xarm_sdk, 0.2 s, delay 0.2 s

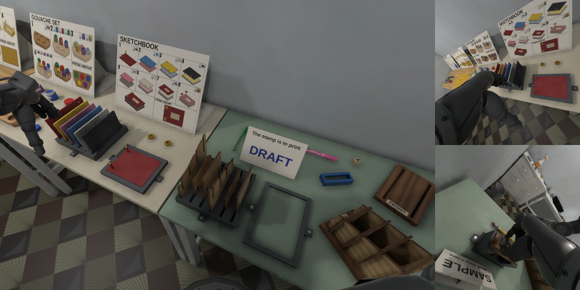R -11 -702 103, 11 15 -98, -80 60 0, 6, tips 16 32 124, 16 62 125, 7 45 63, -10 43 56, -22 42 51. L 484 291 283, 0 0 -100, -100 0 0, 96, tips 15 12 123, 21 -106 124, 4 -106 125, -13 -107 122, -28 -104 102. Base. Camera 70 -18 634, 63 -13 -76, -21 -98 0
right.set_servo_cartesian([-11.3, -701.8, 103.2, -180.0, 10.7, -127.2])
right.set_gripper_position(57)
right.move_thumb(15.6, 31.9, 124.2)
right.move_index(16.0, 62.0, 125.5)
right.move_middle(6.6, 44.6, 63.1)
right.move_ring(-9.8, 43.0, 56.0)
right.move_little(-21.8, 41.9, 50.5)
left.set_servo_cartesian([484.2, 291.4, 283.2, 180.0, 0.0, -90.0])
left.set_gripper_position(850)
left.move_thumb(15.0, 12.0, 123.1)
left.move_index(21.1, -105.7, 124.2)
left.move_middle(4.0, -106.2, 125.3)
left.move_ring(-12.5, -106.9, 121.5)
left.move_little(-28.1, -104.4, 102.2)
base.move(0.0, 0.0, 0.0)

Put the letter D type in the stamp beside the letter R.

right.set_servo_cartesian([-12.0, -701.9, 99.9, -180.0, 10.6, -127.2])
right.set_gripper_position(0)
right.move_thumb(17.0, 42.9, 121.2)
right.move_index(17.4, 51.4, 122.4)
right.move_middle(6.6, 44.2, 63.1)
right.move_ring(-10.0, 42.8, 56.0)
right.move_little(-21.5, 41.9, 50.4)
left.set_servo_cartesian([484.3, 291.3, 283.3, 180.0, 0.0, -90.0])
base.move(0.0, -0.3, 0.0)
